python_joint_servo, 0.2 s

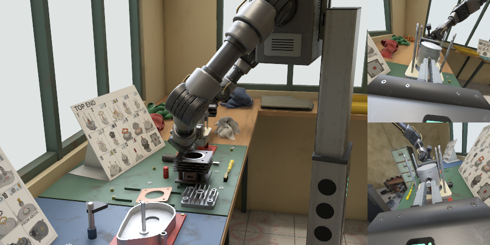R joints 48 29 -107 64 11 64 -131, 439 -76 948, -21 98 0, 98 21 0, 13. L joints 34 37 -94 85 16 34 -139, 414 47 949, 21 -98 0, -98 -21 0, 6. Torso joints 922. Base. Camera -261 1545 1435, 41 -87 -28, -90 -43 -1
right.servo_j([0.843, 0.514, -1.859, 1.109, 0.199, 1.123, -2.287])
right.gripper.move(0.013)
left.servo_j([0.587, 0.639, -1.645, 1.488, 0.286, 0.595, -2.418])
left.gripper.move(0.006)
torso.move(0.922)
base.move(0.000, 0.000, 0.000)

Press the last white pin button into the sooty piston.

right.servo_j([0.843, 0.515, -1.859, 1.111, 0.200, 1.121, -2.287])
right.gripper.move(0.011)
left.servo_j([0.588, 0.640, -1.645, 1.491, 0.285, 0.593, -2.419])
left.gripper.move(0.008)
